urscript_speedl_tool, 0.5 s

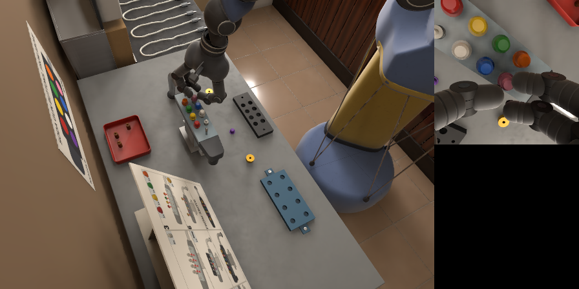R -23 621 518, -21 98 4, -85 -20 49, 3, tips 0 -14 158, 15 14 161, -15 8 158. Base. Camera 769, 5 86 50, 100 -6 0

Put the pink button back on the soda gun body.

speedl(in_tool([0.000, -0.001, 0.006, 0.00, 0.00, 0.00]), a=5)
rq_move(255)
set_thumb([0.000, 0.000, 0.003])
set_index([0.000, -0.002, -0.001])
set_middle([0.000, 0.000, 0.000])
set_base([0.000, 0.000, 0.000])
